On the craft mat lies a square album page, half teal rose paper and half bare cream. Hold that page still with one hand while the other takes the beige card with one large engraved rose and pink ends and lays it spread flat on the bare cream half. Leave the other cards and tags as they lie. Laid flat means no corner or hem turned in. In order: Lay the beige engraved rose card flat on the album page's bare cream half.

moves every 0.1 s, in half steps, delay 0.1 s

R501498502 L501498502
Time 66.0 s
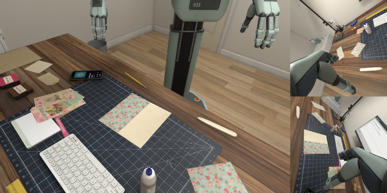C541 R464569421500600500504500400081t513490603i518589604m503590605r489590602e505478459 L577550375500600500497500600081t513510603i518411604m503411605r489410602e622488448

R501502502 L501502502
R501510502e501514498 L503512503e499514498
R503524503e501528498 L503526503e499528498
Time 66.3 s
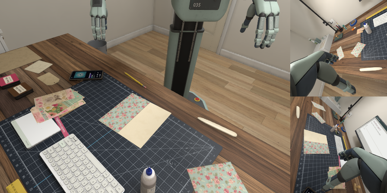C541 R464570421500600500504500400081t513490603i518589604m503590605r489590602e505479458 L576550375500600500497500600081t513510603i518411604m503411605r489410602e622488447

R504536501e501540498 L501536502e499540498
R502544501e497544495 L501544502e499544496
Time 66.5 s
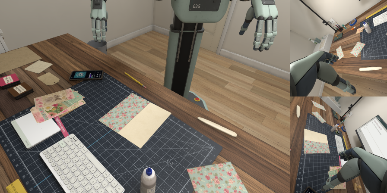C541 R464573422500600500504500400081t513490603i518589604m503590605r489590602e505483458 L577554375500600500497500600081t513510603i518411604m503411605r489410602e622492447

R501548502e495546494 L501550502e499546496
R501546502e497546497 L503546503e499546498
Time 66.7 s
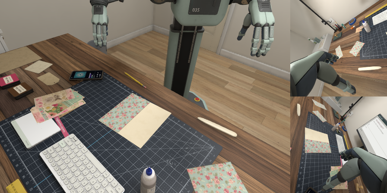C541 R464577421500600500504500400081t513490603i518589604m503590605r489590602e504485458 L577557375500600500497500600081t513510603i518411604m503411605r489410602e622495447

R501544502e499546498 L503544503e499546498
R501540502e501544498 L503540503e499546498
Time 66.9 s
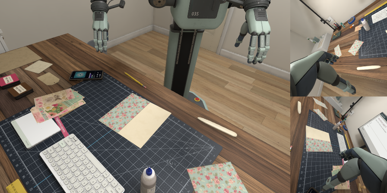C541 R464582421500600500504500400081t513490603i518589604m503590605r489590602e504490458 L577563375500600500497500600081t513510603i518411604m503411605r489410602e622499447

R501540502e501544498 L501542502e499546498
R501540502e501544498 L502542501e496544499
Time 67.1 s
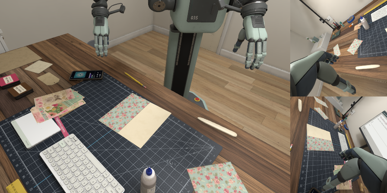C541 R464587421500600500504500400081t513490603i518589604m503590605r489590602e504494458 L577567375500600500497500600081t513510603i518411604m503411605r489410602e622504447

R501542502e501544498 L502542501e496544499
R501542502e501546498 L501540502e499546498
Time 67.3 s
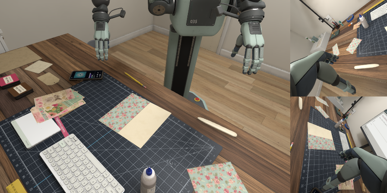C541 R464593421500600500504500400081t513490603i518589604m503590605r489590602e504501458 L577573374500600500497500600081t513510603i518411604m503411605r489410602e622511447

R503540503e502544499 L501538504e499546498
R503540503e501544498 L501540502e498544499
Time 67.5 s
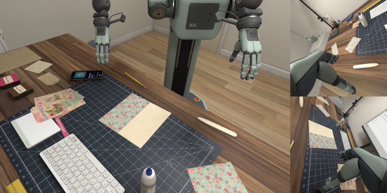C541 R464596421500600500504500400081t513490603i518589604m503590605r489590602e504503458 L577577374500600500497500600081t513510603i518411604m503411605r489410602e622513447

R502538501e501542498 L504540501e498544499
R502540501e501544498 L503542503e498544499
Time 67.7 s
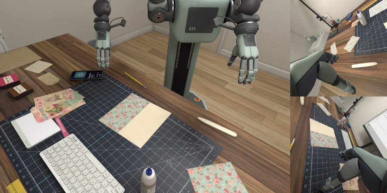C541 R464601422500600500504500400081t513490603i518589604m503590605r489590602e504508458 L577581375500600500497500600081t513510603i518411604m503411605r489410602e622517447

R501540502e501544498 L501542502e499546498
R501534502e502542501 L501536502e498544499
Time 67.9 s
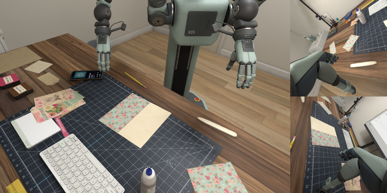C541 R464606421500600500504500400081t513490603i518589604m503590605r489590602e504515458 L577587375500600500497500600081t513510603i518411604m503411605r489410602e622524447

R501524502e505536504 L501524502e498538501
R501512502e506522502 L501510502e498522501
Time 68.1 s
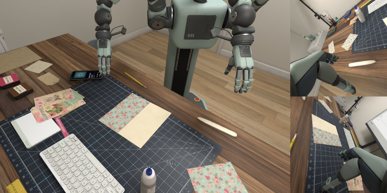C541 R464609421500600500504500400081t513490603i518589604m503590605r489590602e504517458 L577590375500600500497500600081t513510603i518411604m503411605r489410602e622526447

L501502502e498508499
hold
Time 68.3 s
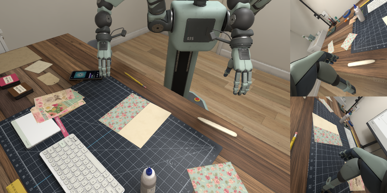C541 R464611422500600500504500400081t513490603i518589604m503590605r489590602e505519459 L577591375500600500497500600081t513510603i518411604m503411605r489410602e622529448

hold
hold
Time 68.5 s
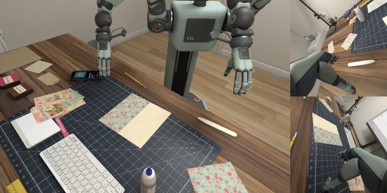C541 R464610422500600500504500400081t513490603i518589604m503590605r489590602e505519459 L577591375500600500497500600081t513510603i518411604m503411605r489410602e622529448

hold
hold
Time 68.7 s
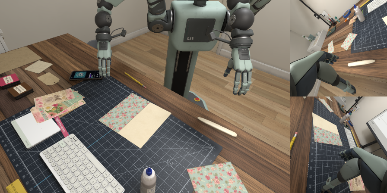C541 R464611422500600500504500400081t513490603i518589604m503590605r489590602e505519458 L577591375500600500497500600081t513510603i518411604m503411605r489410602e622529447

Ri501500500r500489501
Rm501500500r500467495
Ri502500500m502500500r501448473
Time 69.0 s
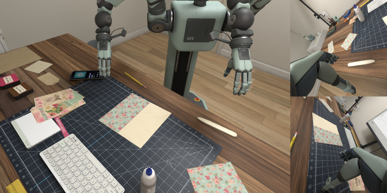C541 R464611422500600500504500400081t513490603i518589604m503590605r489584603e505519458 L577591375500600500497500600081t513510603i518411604m503411605r489410602e622529447

Rr502456458
Rr502477459
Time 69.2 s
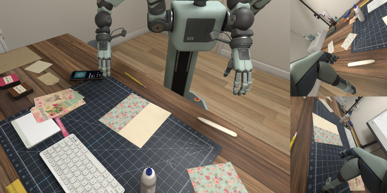C541 R464611422500600500504500400081t513490603i519589604m505590605r491539579e505519458 L577591375500600500497500600081t513510603i518411604m503411605r489410602e622529447

hold
Rr500500492
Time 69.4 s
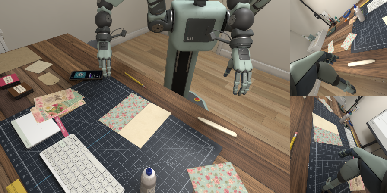C541 R464611422500600500504500400081t513490603i520589604m505590605r491533560e505519458 L577591375500600500497500600081t513510603i518411604m503411605r489410602e622529447

Rr500500498
Rr500500499 Lt508496501i500497499m500499500
Lt533475500i501490495m500490498r500496499
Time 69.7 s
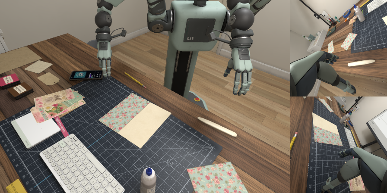C541 R464611422500600500504500400081t513489603i520589604m505590605r491534556e505519458 L577591375500600500497500600081t513510603i518411604m503410605r489410602e622529447

Lt549449488i503477486m500482496r499488495
Lt541429471i504473480m500467485r497480490
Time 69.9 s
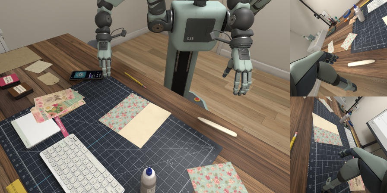C541 R464611422500600500504500400081t513489603i520589604m505590605r492533556e505519458 L577591375500600500497500600081t523505605i518408603m503408605r489409602e622529447

Lt507425460r497478486
Lt486446468i502489490m500481486
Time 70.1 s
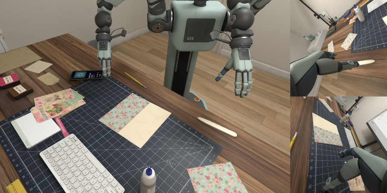C541 R464611422500600500504500400081t513489603i520589604m505590605r492533556e505519458 L577591375500600500497500600063t562467594i520393594m503391601r488399598e622529447

Li501495495m500492492r498492493
Lt490490494i501497496r499493493
